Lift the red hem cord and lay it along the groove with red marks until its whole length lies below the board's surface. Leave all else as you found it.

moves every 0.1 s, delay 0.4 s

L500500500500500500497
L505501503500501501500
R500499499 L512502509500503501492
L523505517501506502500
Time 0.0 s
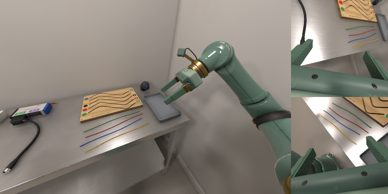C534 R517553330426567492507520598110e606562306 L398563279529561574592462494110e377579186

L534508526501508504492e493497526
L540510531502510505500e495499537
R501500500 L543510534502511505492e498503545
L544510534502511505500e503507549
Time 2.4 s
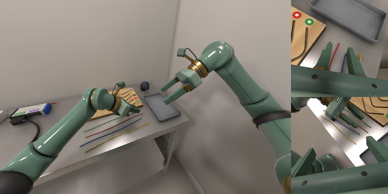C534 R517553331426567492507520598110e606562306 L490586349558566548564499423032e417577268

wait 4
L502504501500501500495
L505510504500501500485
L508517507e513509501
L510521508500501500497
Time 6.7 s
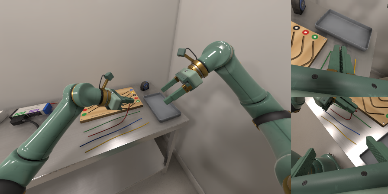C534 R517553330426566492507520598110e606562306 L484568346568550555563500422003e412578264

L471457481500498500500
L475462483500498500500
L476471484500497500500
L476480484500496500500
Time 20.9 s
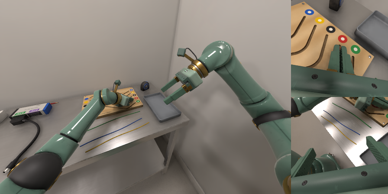C534 R517553330426567492507520598110e606562306 L480593381548554569581501442003e433572274

L498492497
L492483489500500500508e486505495
L483476476499500500500
L477473466498500501508
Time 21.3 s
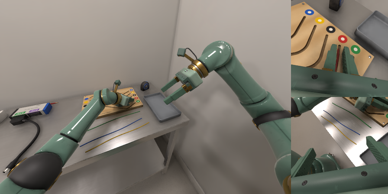C534 R517553330426567492507520598110e606562306 L480593381548554569581501442014e433572274

L474473462
L473473460498501501508
L473473459497501502500
L473473459497501502508
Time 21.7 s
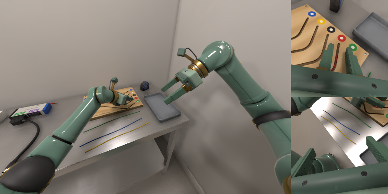C534 R517553330426566492507520598110e606562306 L476587376548555568582500442026e426574272

L473472459
L476475463498501501504
L481481471498501501500e480492487
L489488482498500501500
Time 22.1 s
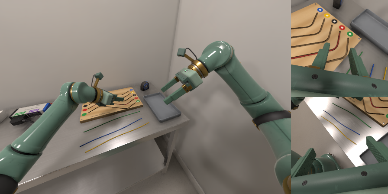C534 R517553330426566492507520598110e606562306 L464576360547558567582500443042e408574264

hold
L499498498
hold
hold
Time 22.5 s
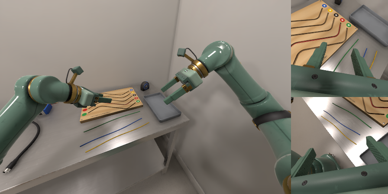C534 R517553330426566492507520598110e606562306 L454566345546561565582501442054e395571257

hold
hold
hold
hold
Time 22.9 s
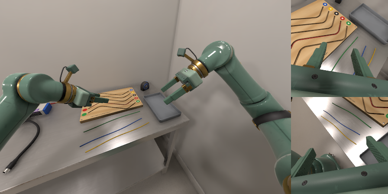C534 R517553330426567492507520598110e606562306 L453565343545562565582500443054e394570256

hold
hold
hold
hold
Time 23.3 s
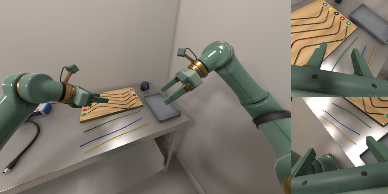C534 R517553330426567492507520598110e606562306 L453565343545562565582500443054e394570256

hold
hold
hold
hold
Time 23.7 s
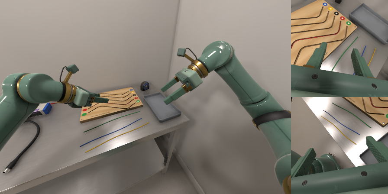C534 R517553330426567492507520598110e606562306 L453565343545562565582500442054e394570256

done
